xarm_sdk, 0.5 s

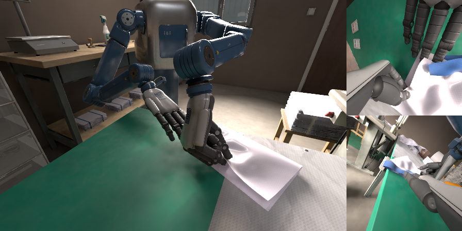R 660 -184 668, 16 0 -99, 89 44 14, 42, tips 79 147 106, 38 203 137, 6 218 145, -25 206 139, -57 174 121. L 909 -95 737, 35 64 -68, -21 76 61, 0, tips 21 -56 177, 23 -77 179, 9 -63 93, -14 -60 82, -31 -58 75. Camera 1182 -333 1062, -83 27 -49, 31 95 0
right.set_servo_cartesian([660.1, -183.7, 667.6, 171.9, 3.8, 115.5])
right.set_gripper_position(260)
right.move_thumb(78.7, 147.4, 106.0)
right.move_index(37.9, 203.3, 137.1)
right.move_middle(5.8, 217.6, 145.0)
right.move_ring(-24.8, 205.6, 138.5)
right.move_little(-56.7, 173.9, 120.6)
left.set_servo_cartesian([909.1, -94.9, 737.3, 138.1, 23.9, 175.4])
left.set_gripper_position(0)
left.move_thumb(21.0, -56.0, 177.3)
left.move_index(23.1, -77.3, 179.3)
left.move_middle(9.2, -63.1, 93.2)
left.move_ring(-14.3, -59.6, 82.2)
left.move_little(-30.7, -58.0, 74.9)

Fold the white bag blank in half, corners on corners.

right.set_servo_cartesian([659.2, -188.5, 667.1, 171.9, 3.8, 115.6])
right.set_gripper_position(258)
right.move_index(37.9, 202.6, 137.8)
right.move_middle(6.2, 217.5, 145.1)
right.move_ring(-24.8, 205.3, 138.9)
right.move_little(-56.7, 173.9, 120.5)
left.set_servo_cartesian([915.8, -115.1, 751.3, 138.1, 23.9, 175.5])
left.set_gripper_position(24)
left.move_thumb(21.0, -48.0, 176.3)
left.move_index(21.6, -84.8, 178.3)
left.move_middle(9.2, -62.3, 104.6)
left.move_ring(-14.0, -57.7, 92.2)
left.move_little(-30.5, -56.8, 81.6)
